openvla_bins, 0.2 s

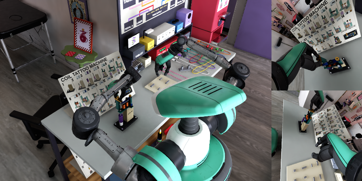R 149 -94 1395, 0 77 64, -98 13 -16, 15, tips 15 26 125, 15 68 125, 6 43 74, -10 40 66, -21 39 59. L -91 33 1274, 1 77 64, 83 35 -43, 7, tips 15 -32 124, 16 -63 125, 7 -44 66, -9 -41 58, -22 -41 53. Base. Camera 1950, 0 -76 -65

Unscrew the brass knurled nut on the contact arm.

128 128 128 128 128 128 38 128 128 128 128 128 128 128 128 128 128 128 128 128 128 128 128 128 128 129 191 182 21 128 129 128 128 128 128 128 129 131 128 129 130 128 128 129 128 128 128
